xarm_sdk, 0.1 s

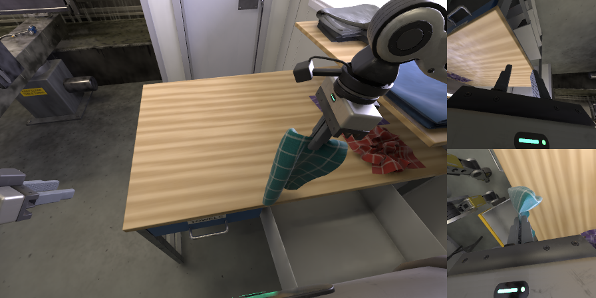R 333 -234 1055, 2 12 -99, 98 -21 0, 3. L 355 320 966, 48 -31 -82, 55 84 0, 40. Base. Head -9 52. Camera 114 -12 1348, 61 -9 -78, -15 -99 0
right.set_servo_cartesian([333.0, -233.6, 1055.0, -179.8, -7.0, 78.1])
right.set_gripper_position(19)
left.set_servo_cartesian([354.8, 320.4, 966.4, 179.7, 35.1, 146.5])
left.set_gripper_position(308)
base.move(0.0, 0.0, 0.0)
head.move(-8.7, 51.7)

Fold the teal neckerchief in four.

right.set_servo_cartesian([313.1, -252.9, 1054.0, -179.8, -7.5, 85.1])
right.set_gripper_position(0)
left.set_servo_cartesian([354.8, 320.3, 966.3, 179.7, 35.1, 146.5])
head.move(-8.8, 51.7)
